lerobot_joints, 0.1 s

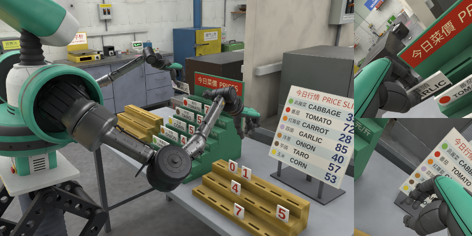R joints 44 44 -25 93 37 -69 23, 626 -312 225, 17 0 -99, 99 -3 17, 18, tips 15 31 125, 24 63 125, 6 63 126, -10 41 66, -22 39 60. L joints 67 23 -41 80 23 -72 31, 703 147 317, 30 3 -95, -95 4 -30, 1, tips 15 -38 125, 24 -54 125, 7 -55 125, -10 -42 56, -22 -41 51. Torso joints 285. Base. Camera -191 -930 662, 59 73 -35, 77 -64 -3
{"right_j1.pos": 43.7, "right_j2.pos": 44.0, "right_j3.pos": -24.7, "right_j4.pos": 93.3, "right_j5.pos": 36.7, "right_j6.pos": -68.9, "right_j7.pos": 23.2, "right_grip.pos": 18, "right_thumb_x.pos": 14.5, "right_thumb_y.pos": 30.6, "right_thumb_z.pos": 124.6, "right_index_x.pos": 24.2, "right_index_y.pos": 63.3, "right_index_z.pos": 125.5, "right_middle_x.pos": 6.2, "right_middle_y.pos": 63.0, "right_middle_z.pos": 125.5, "right_ring_x.pos": -9.9, "right_ring_y.pos": 40.8, "right_ring_z.pos": 65.5, "right_little_x.pos": -21.5, "right_little_y.pos": 38.9, "right_little_z.pos": 59.6, "left_j1.pos": 67.1, "left_j2.pos": 23.0, "left_j3.pos": -41.1, "left_j4.pos": 79.5, "left_j5.pos": 23.4, "left_j6.pos": -71.7, "left_j7.pos": 30.8, "left_grip.pos": 1, "left_thumb_x.pos": 15.1, "left_thumb_y.pos": -38.2, "left_thumb_z.pos": 124.6, "left_index_x.pos": 23.6, "left_index_y.pos": -54.3, "left_index_z.pos": 125.4, "left_middle_x.pos": 6.6, "left_middle_y.pos": -54.9, "left_middle_z.pos": 125.5, "left_ring_x.pos": -9.7, "left_ring_y.pos": -42.0, "left_ring_z.pos": 56.2, "left_little_x.pos": -21.8, "left_little_y.pos": -41.5, "left_little_z.pos": 51.2, "t1.pos": 285.0, "forward.pos": 0.0, "left.pos": 0.0, "turn_left.pos": 0.0}

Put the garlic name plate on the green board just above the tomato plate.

{"right_j1.pos": 35.9, "right_j2.pos": 51.2, "right_j3.pos": -19.5, "right_j4.pos": 95.3, "right_j5.pos": 43.0, "right_j6.pos": -64.4, "right_j7.pos": 19.7, "right_grip.pos": 18, "right_thumb_x.pos": 14.6, "right_thumb_y.pos": 30.4, "right_thumb_z.pos": 124.7, "right_index_x.pos": 24.2, "right_index_y.pos": 63.4, "right_index_z.pos": 125.5, "right_middle_x.pos": 6.1, "right_middle_y.pos": 62.4, "right_middle_z.pos": 125.6, "right_ring_x.pos": -10.0, "right_ring_y.pos": 40.5, "right_ring_z.pos": 64.9, "right_little_x.pos": -20.8, "right_little_y.pos": 39.1, "right_little_z.pos": 58.9, "left_j1.pos": 73.9, "left_j2.pos": 13.1, "left_j3.pos": -43.5, "left_j4.pos": 64.4, "left_j5.pos": 20.8, "left_j6.pos": -68.3, "left_j7.pos": 30.0, "left_grip.pos": 0, "left_thumb_x.pos": 16.2, "left_thumb_y.pos": -51.3, "left_thumb_z.pos": 120.1, "left_index_x.pos": 22.7, "left_index_y.pos": -48.4, "left_index_z.pos": 123.7, "left_middle_x.pos": 5.8, "left_middle_y.pos": -49.8, "left_middle_z.pos": 123.2, "left_ring_x.pos": -10.1, "left_ring_y.pos": -41.5, "left_ring_z.pos": 56.5, "left_little_x.pos": -21.3, "left_little_y.pos": -41.0, "left_little_z.pos": 51.6, "t1.pos": 285.1, "forward.pos": 0.1, "left.pos": -0.1, "turn_left.pos": 0.0}
